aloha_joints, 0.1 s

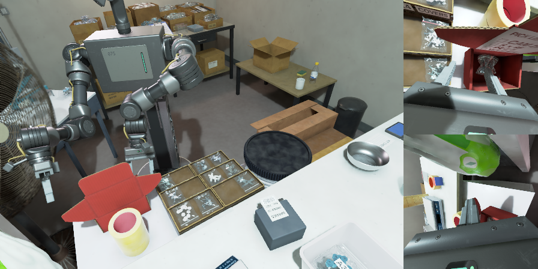R joints 48 -7 13 80 -51 -86 -89, 748 -176 1021, 64 19 -75, -52 -61 -60, 0. L joints 97 10 -115 98 -63 -26 17, 599 83 935, 49 -2 -87, 30 -94 19, 66. Torso joints 772. Base. Camera 1217 359 1618, -78 -3 -62, 3 100 -8
[1.689, 0.177, -2.006, 1.714, -1.101, -0.451, 0.301, 0.60, 0.834, -0.115, 0.228, 1.388, -0.898, -1.507, -1.552, 0.00, 0.772, 0.000, 0.000, 0.000]

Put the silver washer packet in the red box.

[1.711, 0.328, -2.040, 1.911, -1.087, -0.520, 0.216, 0.60, 0.834, -0.115, 0.227, 1.390, -0.898, -1.507, -1.551, 0.00, 0.772, 0.000, 0.000, 0.000]
